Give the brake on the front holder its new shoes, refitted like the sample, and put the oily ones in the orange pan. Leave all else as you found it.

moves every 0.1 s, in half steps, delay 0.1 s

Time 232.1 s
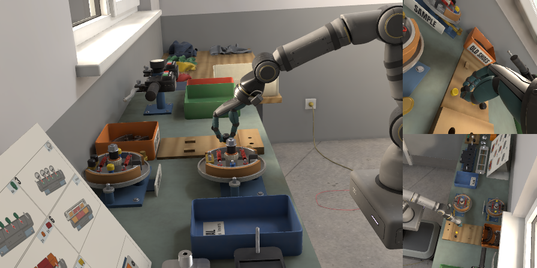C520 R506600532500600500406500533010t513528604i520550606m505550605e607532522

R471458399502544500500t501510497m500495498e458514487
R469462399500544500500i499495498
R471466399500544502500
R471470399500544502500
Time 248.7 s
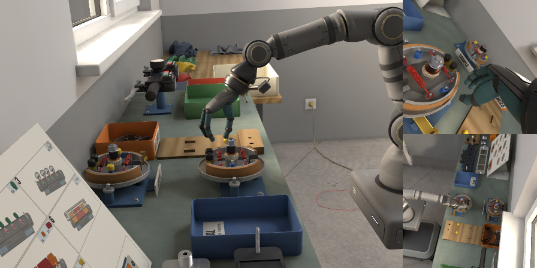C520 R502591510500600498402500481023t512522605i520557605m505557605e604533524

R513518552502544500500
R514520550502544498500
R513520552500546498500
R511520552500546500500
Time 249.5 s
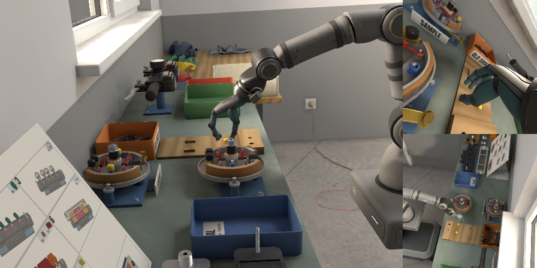C520 R506599528499600500406500535023t512522605i520557605m505557605e608532522

R506522528500526500500
R504518519500518500500
R502512511
hold
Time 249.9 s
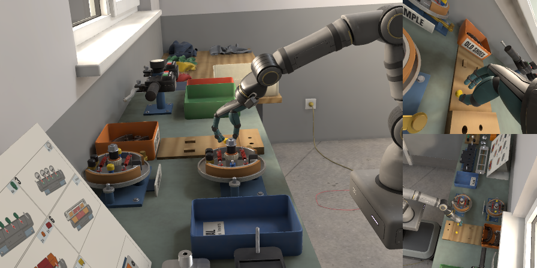C520 R508602533499600499413500548023t512522605i520557605m505557605e607532522

hold
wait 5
R500516500502502498500
R500530498
R501534496
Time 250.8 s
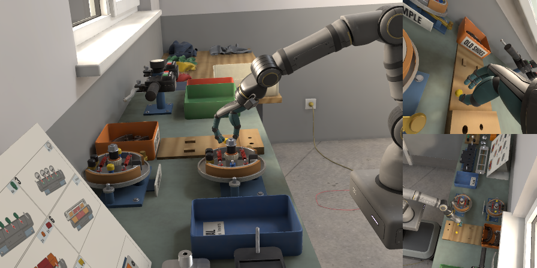C520 R508603533500600500413500549023t512522605i520557605m505557605e607532522

R500528498
R500516498
hold
hold
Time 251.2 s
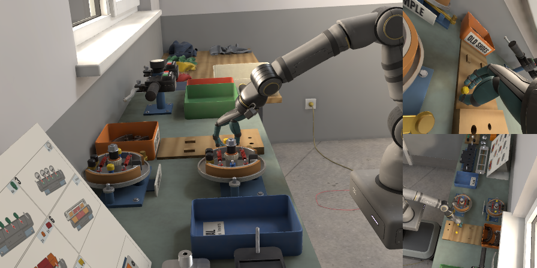C520 R508608533500600500413500550023t512522605i520557605m505557605e605532522

Rt501500500
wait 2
Rt501505500i500495500m501496500
hold
Ri500494500m500496500
Rt500505500i500494500m500495500
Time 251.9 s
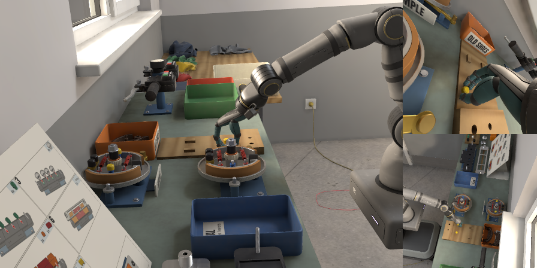C520 R508608532500600500413500550017t512524605i520553606m506554605e605532522

Rt500505500i500494500
Rt500506500i500494500m500495501
Rt500502499i499493499m500495500
Rt501505498i499497499m500499499
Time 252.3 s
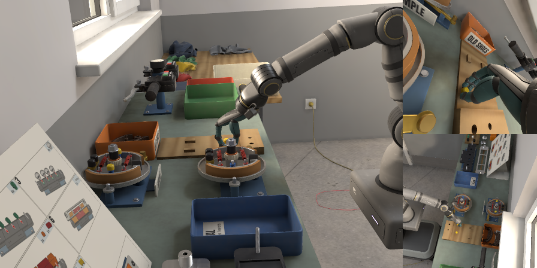C520 R508608532500600500413500550010t512526605i521548606m506550606e605532522

Rt501510497i499497498m500498498
Rt502514496i499497498m500498498
R500498502i499496498
R500488502t501511497m499496498
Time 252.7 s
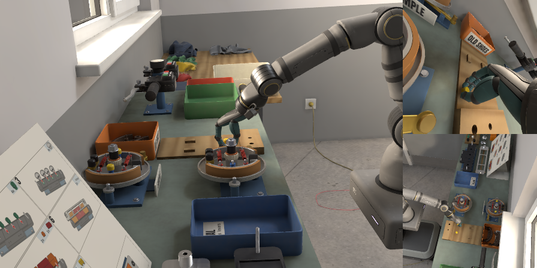C520 R508608532500600500413500550008t512528604i521548605m506549605e605532522

R498472491i498495498
R498452471500496500500
R500440445500492500500
R501436420500486500500
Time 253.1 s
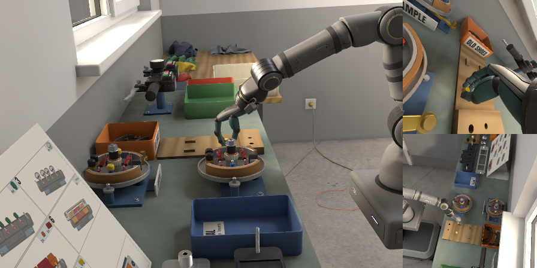C520 R508603530500600500413500549008t512529604i520548605m505550605e606532522

R501438404500484500500
R498442395500482500500
R499452400500484500500
R500464414500486500500
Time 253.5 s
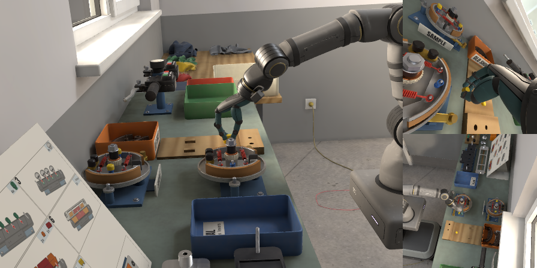C520 R508592513500600501408500540008t512529604i520548605m505549605e609531519

R500480436500490500500
R498496461
R498504479500496500500
hold
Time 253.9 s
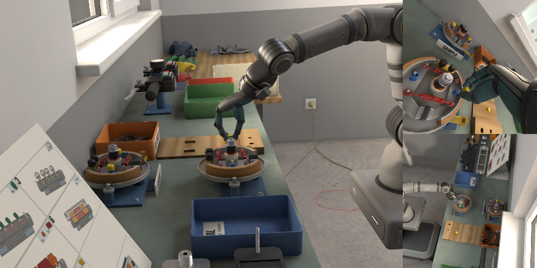C520 R508589502500600501406500535008t512529604i520548605m505549605e608532518

R500502498
hold
hold
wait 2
Rt500509497i499494498
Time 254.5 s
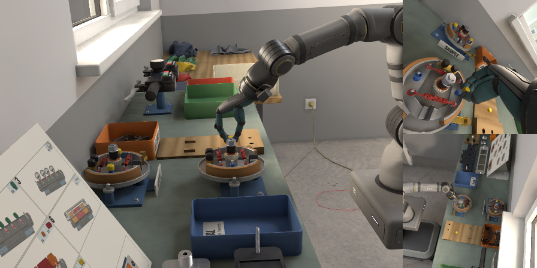C520 R508590501500600501406499534008t512529604i520548605m505549605e608532518

hold
hold
R498502502
R498504502
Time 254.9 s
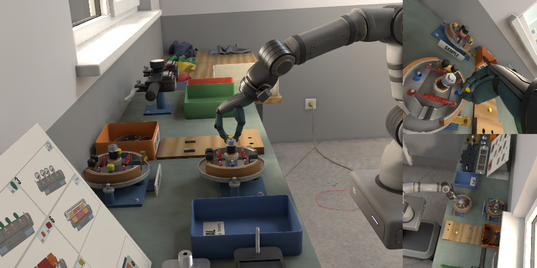C520 R508590501500600501406499534008t511528604i520548605m505550605e608532518

R496506501498500502500
R498508502497500503500
R498510502
R498510502
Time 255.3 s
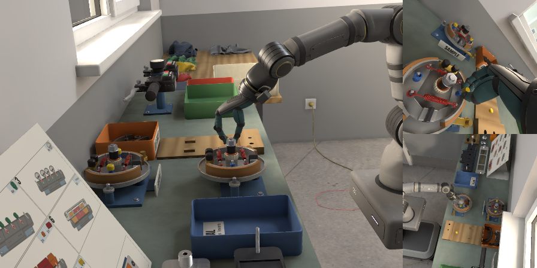C520 R508591501499600500406499534008t511528604i520548605m505550605e608532518

R498512502
R498512502
R500510500
hold
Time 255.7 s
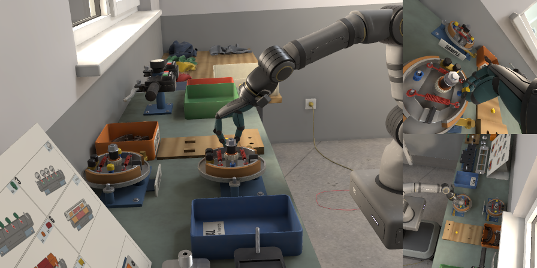C520 R508593501498600500406498534008t511528604i520547605m505549605e608532518

hold
R500500502
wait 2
Rt501505499i500497499m500498499
Rt499500500i500499500m500499500
Rt500499500i500501500m500501500
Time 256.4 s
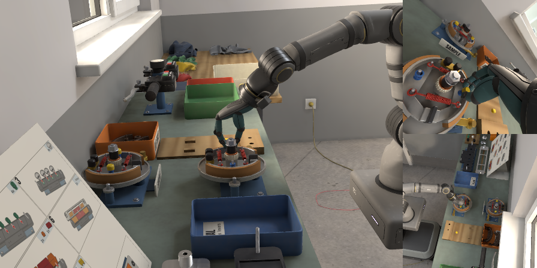C520 R508594501498600500406498534008t511528604i520547605m505550605e608532518

Rt500499500i500502500m500502500
Rt500498500i500503500m500503500
Rt500497500i500503500m500503500
Rt501495500i500507500m500505500
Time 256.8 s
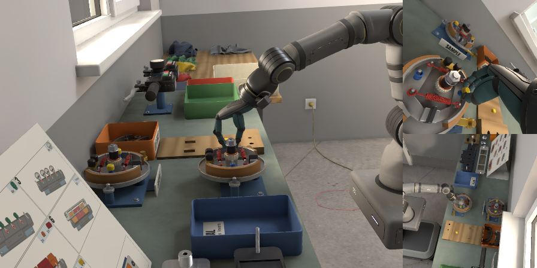C520 R508594501498600500406498534012t511526605i520550605m505551605e608532518

Rt501497500
Rt502498500
Rt501500500m501501500
R500490502
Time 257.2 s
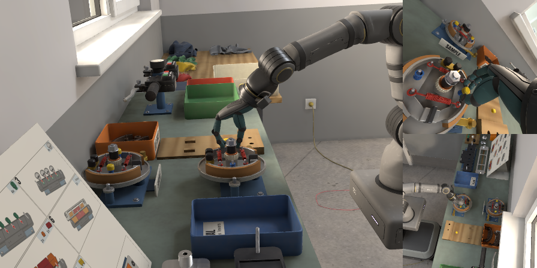C520 R508594501498600500406498534021t512522605i520556605m505556605e608532518

R500476502
R499468516500492500500
R499474541500480500500
R499490569500468498500
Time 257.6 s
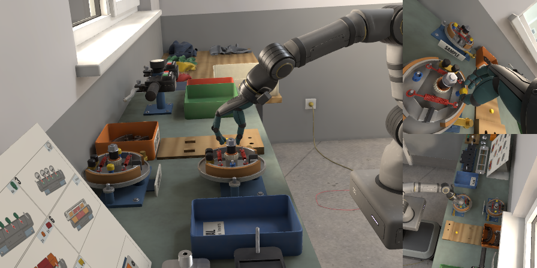C520 R508591502498600500406498533022t512522605i520556605m506556605e608531518

R502504586500460498500
R501514597500456498500
R501518600500454500500
R501522600500454500500
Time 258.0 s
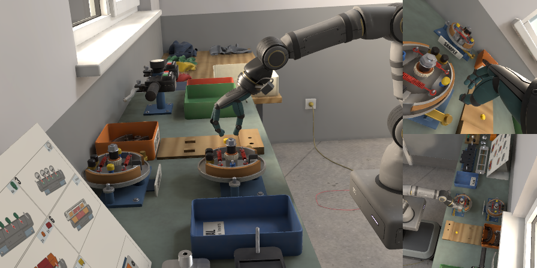C520 R508590515500600500401500512022t512522605i520556605m506556605e612531520

R499526600500452500500
R499530600500452500500
R499534598500452500500
R501534590502456500500e463518555
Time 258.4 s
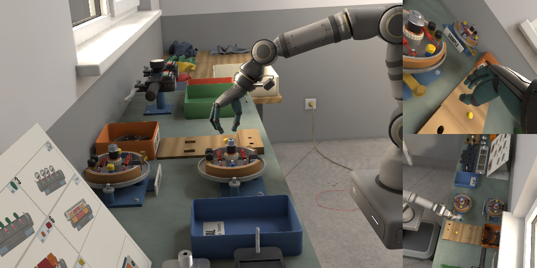C520 R508595532500600499401500484022t512522605i520556605m506556605e608532525

R501532578502462500500
R501530560502472500500
R500526539500482500500
R500518520500490500500
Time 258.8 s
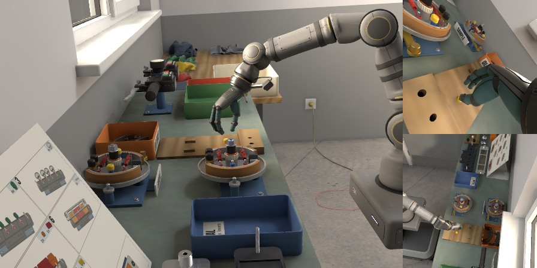C520 R508600547500600500408500462022t512522605i520556605m506556605e602535534

hold
hold
hold
hold
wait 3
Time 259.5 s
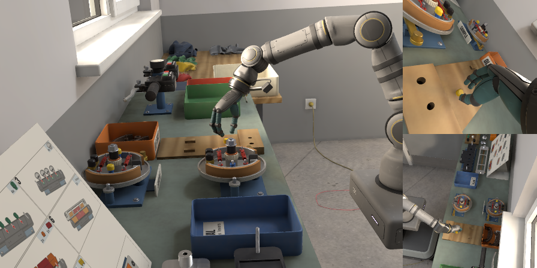C520 R508603549500600500409500458022t512522605i520556605m506556605e601536536

R498516502
R498530502
R498536500
R500528500
R500516500
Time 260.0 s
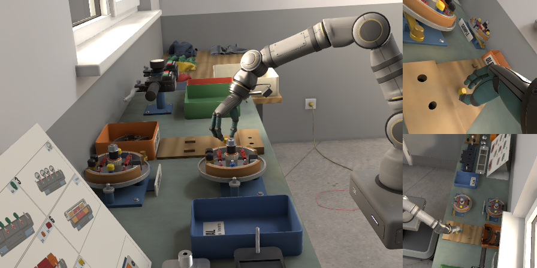C520 R508607549500600500409500458022t512522605i520556605m506556605e600537537

hold
hold
Rt500503500i500497500m500498500
Rt500506500i500495500m500496500
Ri500495500m500496500
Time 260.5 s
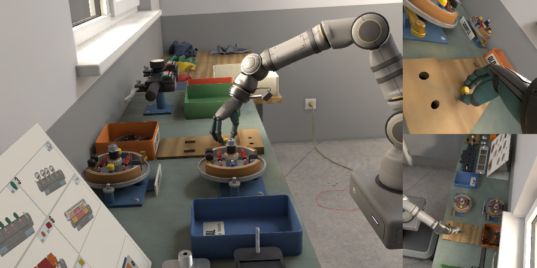C520 R508608549500600500409500458021t512522605i520556605m506556605e599537537

Rt500506500i500494500m500495500
Rt500506499i500494500m500495500
Rt500507499i499494500m500495500
Rt501503499i499498499m500499500
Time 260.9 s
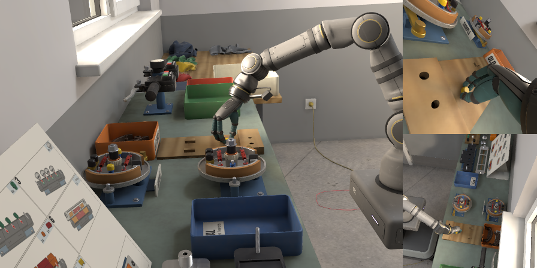C520 R508608549500600500409500458012t512526605i521550606m506551605e599537537

Rt501506498i499498499m499499499
Rt502511497i499496498m499497498
Rt502512497i499495498m499496498
Rm500496498
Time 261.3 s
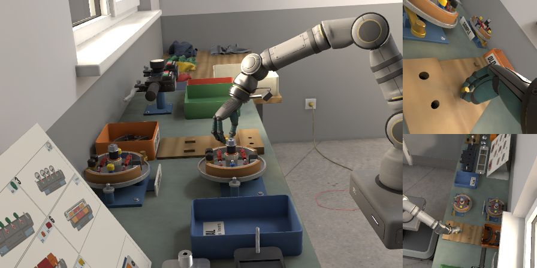C520 R508608549500600500409500458009t512528605i520549606m505550605e599537537

R500492500t501509497
R499480496i499494498
R499462477
R498448452
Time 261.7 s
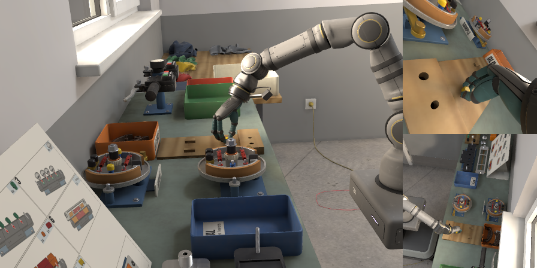C520 R508607549500600500409500458008t513529604i520549605m505550605e600537537

R498438424500502500500
R499434403500504500500
R499436391
R501438385500504500500
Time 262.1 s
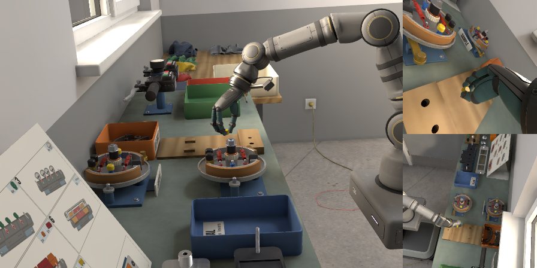C520 R508597538500600500409500459008t512529604i521548605m505549605e604534531

R499442383500504500500
R499446383
R497450381498504500500
R498456379498504500500
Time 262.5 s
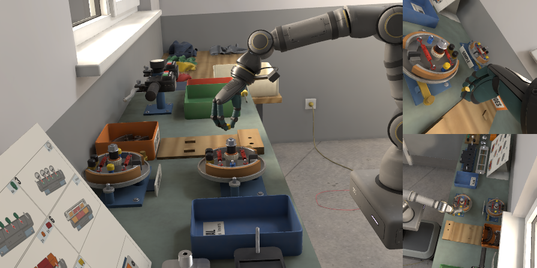C520 R508587518500600501408500461008t512529604i521548605m505549605e608532524

R498464377498504500500
R499476375500504500500
R500496379500504500500
R500518387500504500500
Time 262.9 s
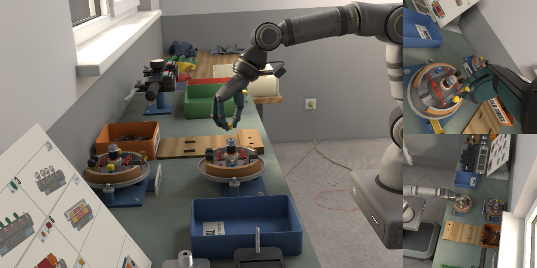C520 R508580493500600500407501464008t512529604i521548605m505549605e607532520

R500536416
R499548447
R499544475500502500500t500509497
R498534489
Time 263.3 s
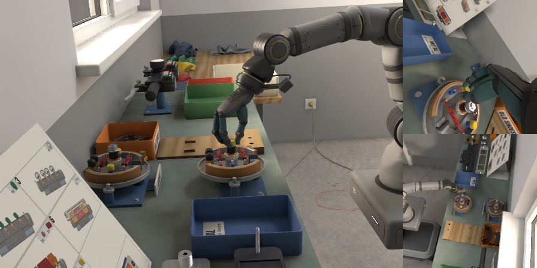C520 R508585480500600500406501465008t512529604i521548605m505549605e605532518

R498518498
hold
hold
hold
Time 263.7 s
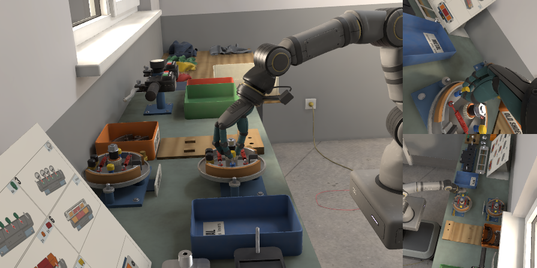C520 R508590478501600501406501466008t512529604i521548605m505550605e604533518

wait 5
R500502502498500502500
R500504502496500501500
R500506502493500503500
R500508500493500503500
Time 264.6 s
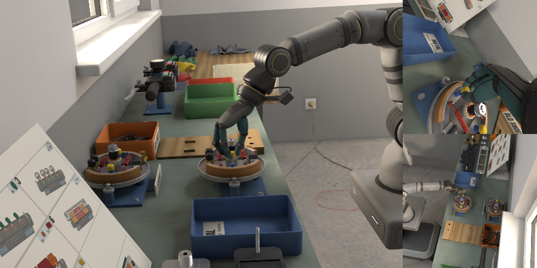C520 R508590478500600500406500466008t512529604i521548605m505550605e604533518

R500510500495500503500
R502512500
R500512502
R500512502
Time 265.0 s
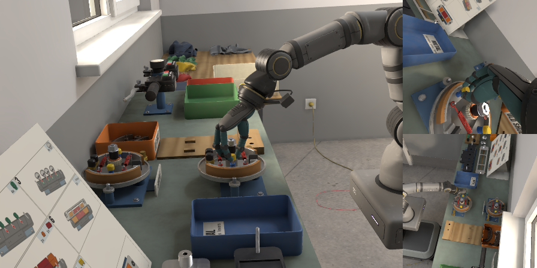C520 R508592478498600497406497466008t512529604i521548605m505550605e605532518

R500510502
hold
hold
hold
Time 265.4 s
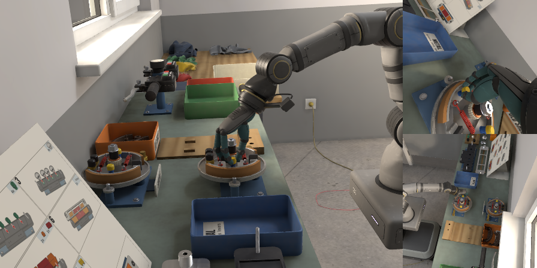C520 R508594478498600496406497466008t512529604i521548605m505550605e604533518

Rt501504499i499497499m500498499
Rt500499500i500499500m500499500
Ri500501500m500501500
Rt500499500i500502500m500502500
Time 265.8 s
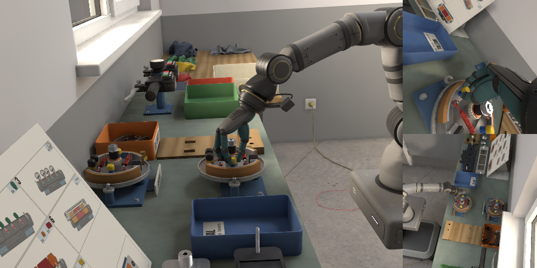C520 R508594478498600496406497466010t511527604i521549605m505550605e604533518

Rt500498500i500503500m500503500
Rt500497500i500503500m500503500
Rt501496500i500506500m500505500
Rm500503500
Rm500502500
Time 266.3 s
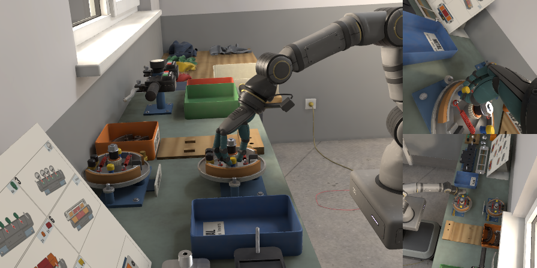C520 R508594478498600497406497466017t511524604i521553605m505554605e604533518

hold
R500494502
R500484502i499500500
R500476502
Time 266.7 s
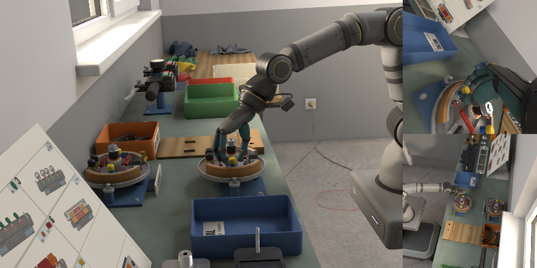C520 R508593478498600497406497466021t512523604i521556605m505556605e604533518

R498476500
R500484500
hold
R500496502
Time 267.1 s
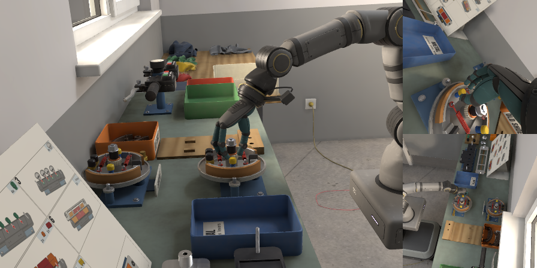C520 R508590478498600497406497466021t512523604i520556605m505556605e605532518

Rm500501500
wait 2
Rt504501500i501504500m500501501
Rt523511498i501516501m500510503
Rt539528488i502540494m500535502
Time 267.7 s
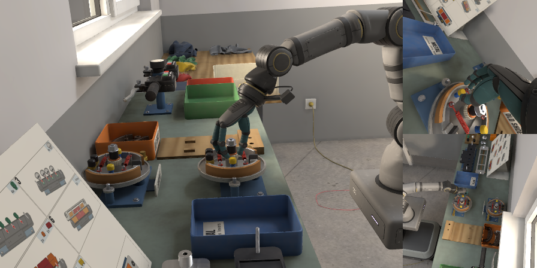C520 R508590478498600497406497466022t513523604i520557605m505557605e605532518

Rt540543474i502556480m499559489
Rt520550464i501545478m498557481
Rt499542467i500523484m498536482
Rt488527479i500507493m499514490
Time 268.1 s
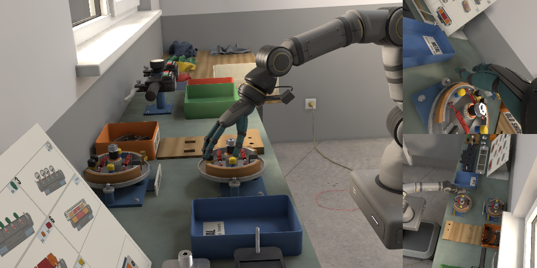C520 R508590478498600497406497466037t559561583i522610592m505611600e605532518

Rt493510492i499499501m500502498
Rt496497503i494481514m499482511
Rt495483510i491453522m499442513
Rt486471511i494433517m501419485
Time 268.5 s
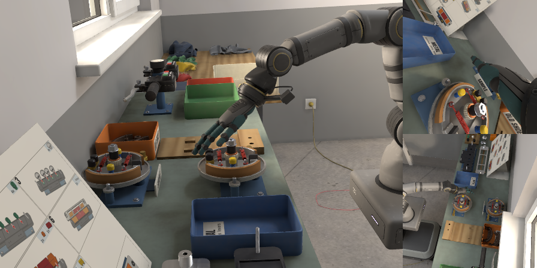C520 R508590478498600497406497466019t550585564i520612590m504621594e605532518

Rt476463503i498440505m502433462
Rt476467496i501465498m503467460
hold
Rt490488498i500496499m500499493
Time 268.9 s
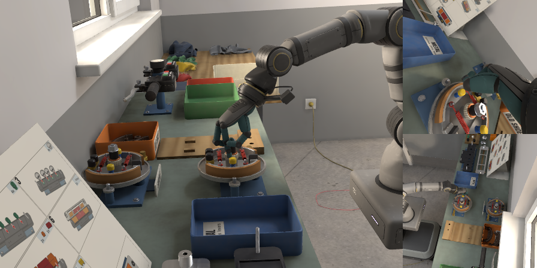C520 R508590478498600497406497466000t529550572i514544606m505538570e605532518

Rt495496498
R500498502498504502500t498499499m500500499
R500498502499508504500t499499499
R502496502499516506500t499499499
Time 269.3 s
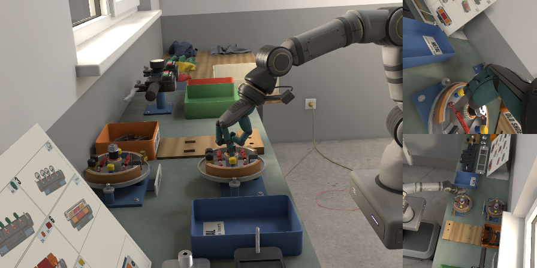C520 R508590478498600496406497466000t520538569i514542605m505537563e605532518

R502496502500524508500
R503496503500532510500t499499499
R502496502502536511500
R503498503502534511500
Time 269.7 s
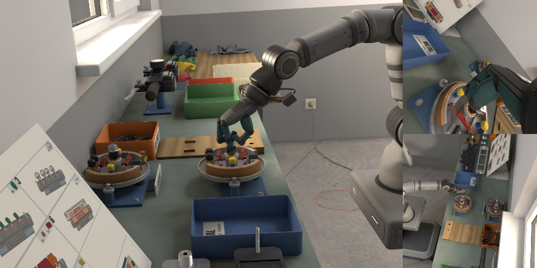C520 R508589478493600496403493479000t519537568i514541605m505537563e608532517

R502500502502528509500
R502500502500522508500
R500500502501514506500
R500500502499508504500
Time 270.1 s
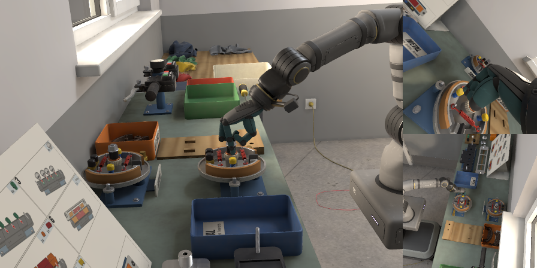C520 R508589479487599499401487497000t518537568i514541605m505537563e610531516

hold
R500500502500502500500
hold
hold
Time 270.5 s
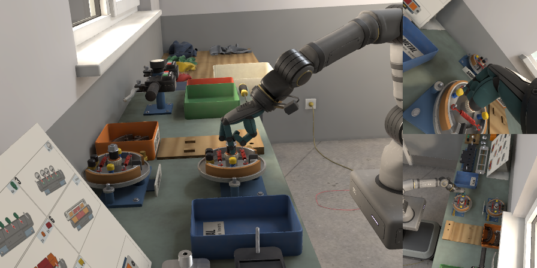C520 R508589479485599499401485500000t518537568i514541605m505537563e610531516

hold
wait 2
R500508502
R500518502500500498500
R500522502
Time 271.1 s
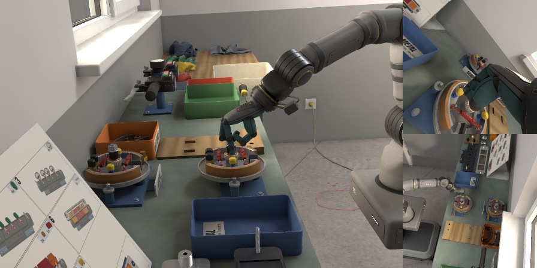C520 R508590479486599500401486500000t518537568i514541605m505537563e610531515

R498518502
R500518502
R500524502
R500528502
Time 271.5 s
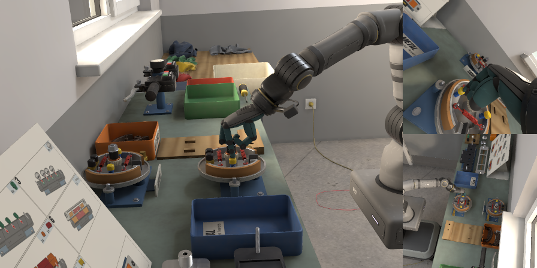C520 R508591479485599500401485500000t518537568i514541605m505537563e609531515

R500530502
Ri500499500
hold
hold
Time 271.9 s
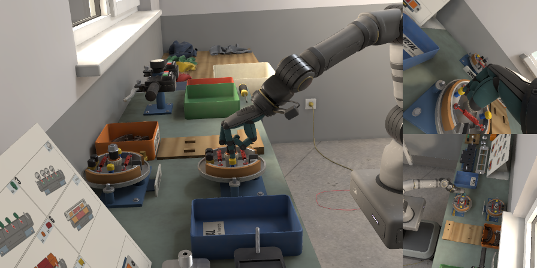C520 R508591479484599499401484500000t518537568i514540605m505537563e609531515

R500510502
R497492505
R475480519
R452472534
R439478544
